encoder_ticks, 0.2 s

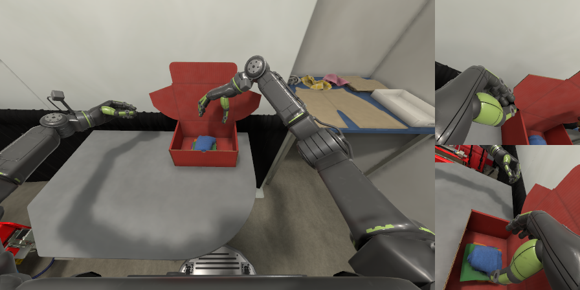R joints 73 12 -46 62 88 -81 -30, 565 20 1011, -15 20 -97, 28 95 16, 79, tips 15 1 125, 21 94 126, 4 96 125, -12 93 121, -28 94 107. L joints 50 63 -47 69 143 -43 5, 604 350 1011, 18 -95 -27, -98 -19 1, 3, tips 15 -38 124, 21 -57 125, 4 -56 125, -12 -57 121, -28 -59 109. Torso joints 393. Base. Head 0 48. Camera 103 2 1360, 67 0 -74, 0 -100 0
2880,2181,1520,2751,3053,1123,1708,79,15,1,125,21,94,126,4,96,125,-12,93,121,-28,94,107,2618,2765,1512,2836,3680,1562,2101,3,15,-38,124,21,-57,125,4,-56,125,-12,-57,121,-28,-59,109,393,0,0,2048,2047,2593

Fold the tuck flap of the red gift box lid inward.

2871,2217,1546,2781,3085,1134,1777,73,15,7,125,21,91,126,4,94,125,-12,90,121,-27,92,108,2620,2765,1511,2836,3679,1562,2103,4,15,-37,124,21,-56,125,4,-56,125,-12,-58,121,-28,-59,109,392,0,0,2048,2047,2593
